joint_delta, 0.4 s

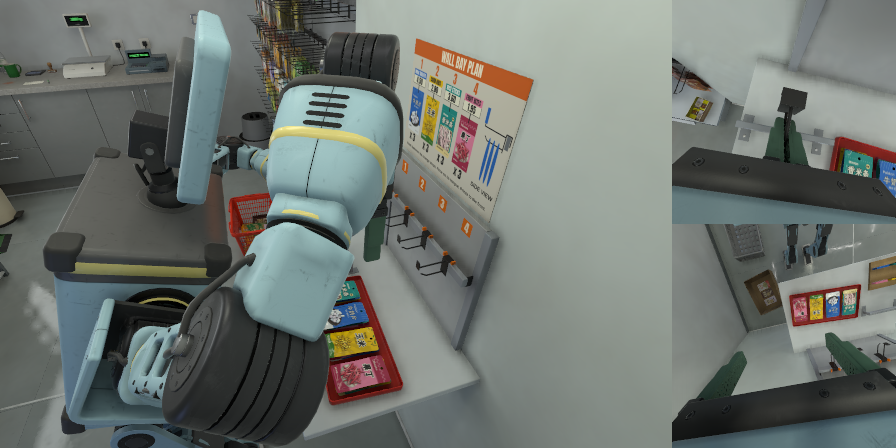R joints 168 42 -101 92 -44 116 -124, 353 -242 1372, 0 1 -100, 0 100 1, 110. L joints 88 68 -79 118 51 -66 -123, 520 336 950, 55 1 -84, 1 -100 -1, 3. Torso joints 463. Base. Camera 207 -622 1674, 24 77 -59, 96 -29 0

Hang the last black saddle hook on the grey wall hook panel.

R501500500500500500500500 L600393532452580379497497 B500500500
